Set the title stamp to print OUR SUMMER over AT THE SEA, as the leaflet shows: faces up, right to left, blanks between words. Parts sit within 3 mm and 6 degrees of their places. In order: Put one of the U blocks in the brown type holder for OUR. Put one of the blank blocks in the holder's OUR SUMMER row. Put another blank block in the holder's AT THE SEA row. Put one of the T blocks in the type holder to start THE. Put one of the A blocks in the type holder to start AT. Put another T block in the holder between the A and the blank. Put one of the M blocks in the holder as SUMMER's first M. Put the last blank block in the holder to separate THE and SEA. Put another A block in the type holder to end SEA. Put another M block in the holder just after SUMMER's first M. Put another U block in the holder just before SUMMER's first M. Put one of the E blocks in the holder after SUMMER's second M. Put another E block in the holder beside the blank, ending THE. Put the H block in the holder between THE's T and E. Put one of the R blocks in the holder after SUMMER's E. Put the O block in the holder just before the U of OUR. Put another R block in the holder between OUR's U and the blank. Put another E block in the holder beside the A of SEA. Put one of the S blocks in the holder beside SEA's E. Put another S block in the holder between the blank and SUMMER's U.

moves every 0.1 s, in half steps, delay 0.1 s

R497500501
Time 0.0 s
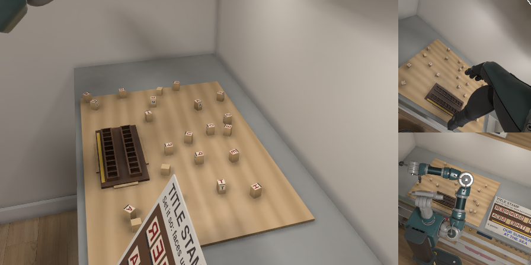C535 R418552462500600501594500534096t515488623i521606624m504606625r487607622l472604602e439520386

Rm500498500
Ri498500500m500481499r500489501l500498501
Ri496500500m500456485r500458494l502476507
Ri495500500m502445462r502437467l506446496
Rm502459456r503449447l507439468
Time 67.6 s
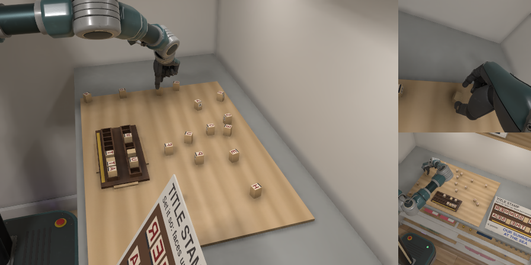C535 R469643530483599503518500598021t515522624i515572625m506543574r490540566l479539560e446555440

R498528499
R497518501t500503500i500495500
R497508501t500503500i500495500
R497502501i500495500
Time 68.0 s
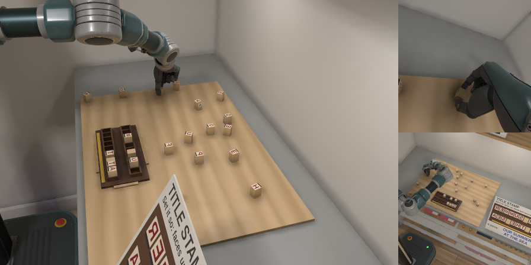C535 R470648530483599503518500598013t515526624i515565625m506543574r490540566l479539560e446559441

Rt500503500i501495500
R497496501t500503500i501495500
R497490501t500499500i500499499
R497478501t500505499i500494498m500500499r500500499l500500499
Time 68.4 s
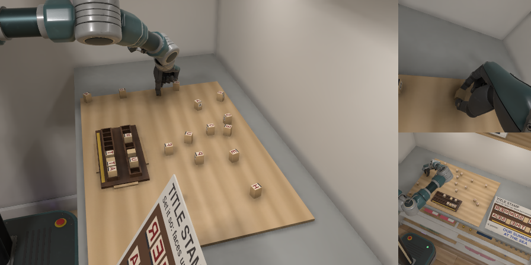C535 R470647530483599503518500598011t515527624i516562626m506543574r490540566l479539560e446558440

R497468501t501511497i501489496m500500497r500500497l501500497
R496456495500494500500t501515496i502487496
R492448485500488500500m500500497r500500497l501501497
R483446464500472500500m500500497r500500497l501500497
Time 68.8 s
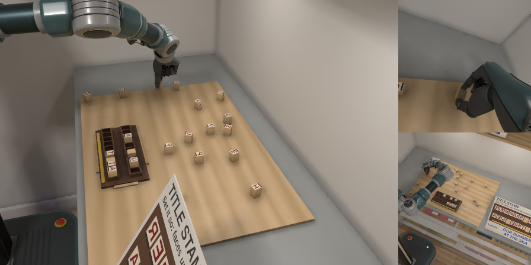C535 R469638528483599502514500599009t515528624i516560625m506544571r490540563l479539557e446553437

R474448443499456502500i502487496m500500497
R466460420499438502500m500500497r500500497l500500498
R458472405499426502500m500500497r500500497l500500498
R456486397499420502500
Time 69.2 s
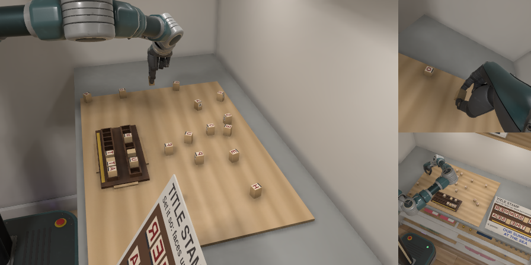C535 R462630511484599495472500596009t515528624i516560625m506544567r490540559l479539554e445554424

R455496394499418502500m500500497r500501498l500501498
R455500394499418502500
R455500394499418502500i502488496m500500497r500501498
R454500396499418502500
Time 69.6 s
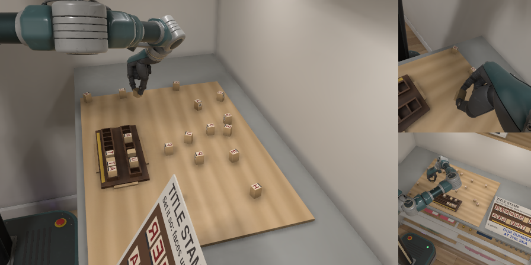C535 R454629491489599488427501568008t515529624i516559625m507544565r490541558l479540552e444555417

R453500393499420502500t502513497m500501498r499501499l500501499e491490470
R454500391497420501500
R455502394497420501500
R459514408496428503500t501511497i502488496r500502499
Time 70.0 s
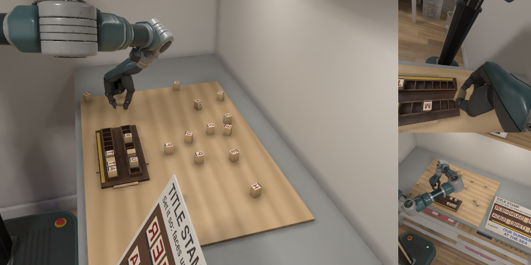C535 R445629467499599484401501515006t516531624i516559625m507545563r490542556l478541551e441553408

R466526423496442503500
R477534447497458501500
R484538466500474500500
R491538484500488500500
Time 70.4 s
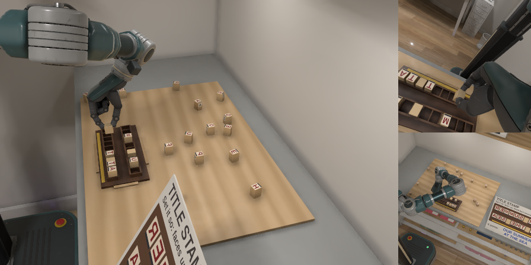C535 R439636452505599484403501475000t516538622i517551622m507545562r490543556l478541551e439555401

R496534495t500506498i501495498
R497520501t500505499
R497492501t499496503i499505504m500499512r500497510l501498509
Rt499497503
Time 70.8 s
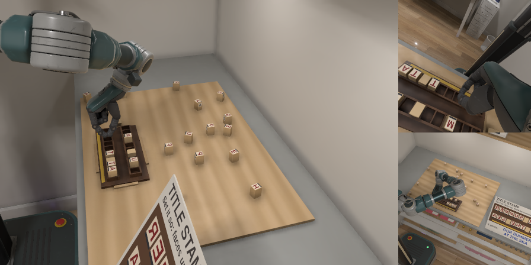C535 R439640451505599484404500474000t516538622i517551623m507544565r490542558l479541552e439557402

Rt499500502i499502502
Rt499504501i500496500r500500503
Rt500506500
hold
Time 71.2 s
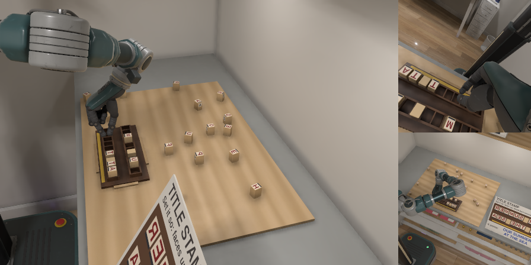C535 R439639451505599484404500474000t515538625i516553626m507544574r490540566l479539560e439556401

R496498503t500502499
R497498505504504500500t500495499i499505500
R496490512510508503500t500487500i499514501
R493464521518518505500t500483500i498519500
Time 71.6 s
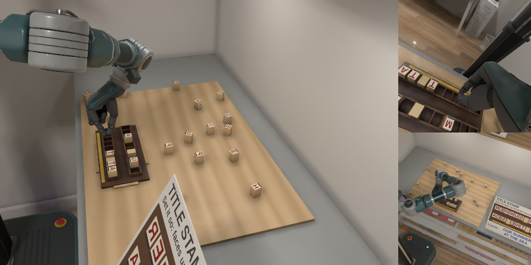C535 R439638452503599487403500477000t515535624i516557626m507544574r490540566l479539560e438556400

R491446534528528503500i499515499
R486454543538538502500
R484474551542544502500
R483490552546546500500i500501500
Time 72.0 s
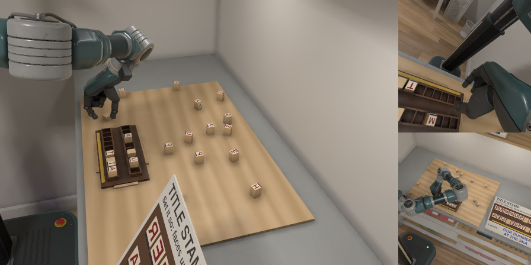C535 R437630460501600509400501499020t515523625i515571625m507544574r490540566l479539560e434556392

R481500556548548494500
R479504557547548489500
R477504556546546486500
R476506557544546481500e453522452
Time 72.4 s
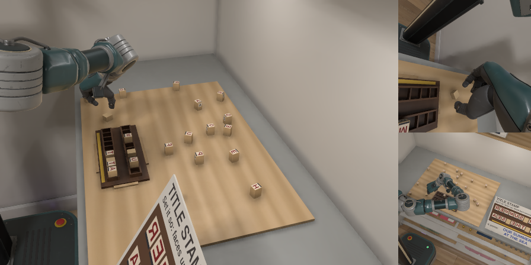C535 R433629475518589542407501538021t515522625i515572625m507544574r490540566l479539560e422562376

R477512556541546479500e463516464
R478530549534540480500
R482548542528532481500
R486554531519522485500
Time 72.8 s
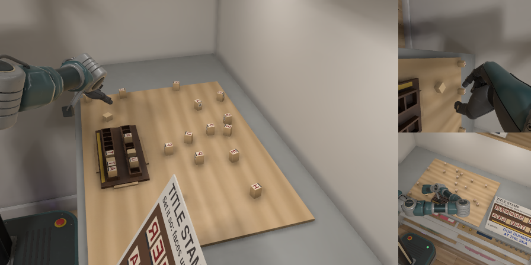C535 R431633485542574552421501562021t515522625i515572625m507544574r490540566l479539560e418565373

R488552518512512491500e508532511
R489532512507506495500e500534504
R491512504
hold
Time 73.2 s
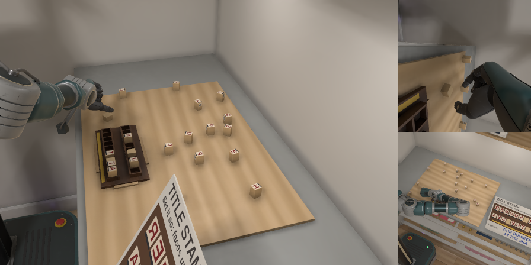C535 R430642488551567554427500568021t515522625i515572625m507544574r490540566l479539560e420570375

hold
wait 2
R496502503
R495506502
R495510502498498499500e500504500
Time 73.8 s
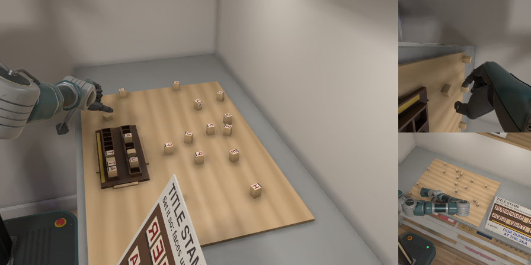C535 R430642488551567554427500568021t515522625i515572625m507544574r490540566l479539560e420570375

R493512501e498508499
R495510502e496510498
R496510503e497512501
R495510504e500508500
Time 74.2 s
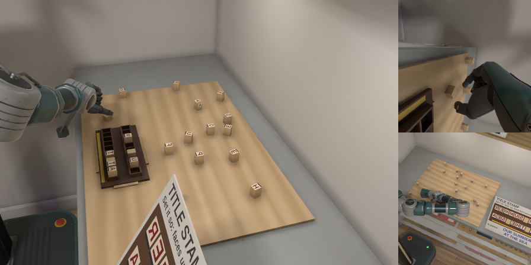C535 R430645487550567554426500568021t515522625i515572625m507544574r490540566l479539560e420573375

R495510504e500508500
R496512503e496512498
R496512503
R494510503
